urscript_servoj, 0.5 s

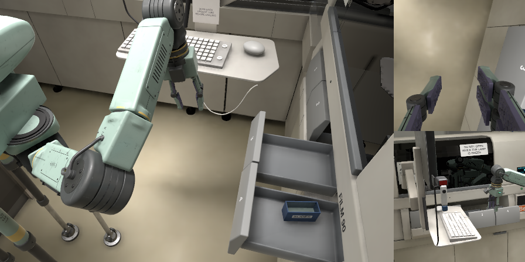R joints 36 114 -55 107 -65 110 -14, 597 166 1082, 18 2 -98, 98 11 18, 45. Torso joints 585. Camera 718 -386 1568, -13 67 -73, 99 17 -2
servoj([0.6199, 1.9914, -0.9633, 1.8692, -1.1365, 1.9176, -0.2433])
rq_move(160)
set_torso([0.585])

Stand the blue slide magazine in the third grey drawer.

servoj([0.7251, 1.9541, -1.0486, 1.7909, -1.2716, 1.8384, -0.1126])
